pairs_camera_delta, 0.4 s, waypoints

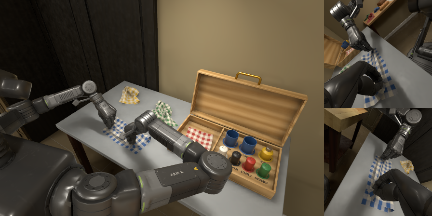R -141 165 892, 1 79 62, -67 -45 58, 0, tips 17 45 125, 24 55 125, 7 48 126, -10 43 56, -22 42 51. L -290 94 994, 1 79 62, -81 -36 46, 0, tips 17 -41 124, 23 -56 124, 6 -50 127, -10 -43 56, -22 -42 51. Base. Camera 724, -1 -79 -62

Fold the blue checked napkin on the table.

R: position x=-5 y=+20 z=+7 rotation rx=+0.0 ry=+0.0 rz=+0.0 thumb thumb_x=+0 thumb_y=+11 thumb_z=-4 index index_x=-2 index_y=-6 index_z=-2 middle middle_x=-1 middle_y=-6 middle_z=-4 ring ring_x=+0 ring_y=+0 ring_z=+0 little little_x=+0 little_y=+0 little_z=+0 | L: position x=-4 y=+16 z=+6 rotation rx=-0.1 ry=+0.0 rz=+0.0 thumb thumb_x=-1 thumb_y=-9 thumb_z=-4 index index_x=+0 index_y=+0 index_z=+0 middle middle_x=-1 middle_y=+8 middle_z=-3 ring ring_x=+0 ring_y=+0 ring_z=+0 little little_x=+0 little_y=+0 little_z=+0 | base forward=+0 left=+0 turn_left=+0.0
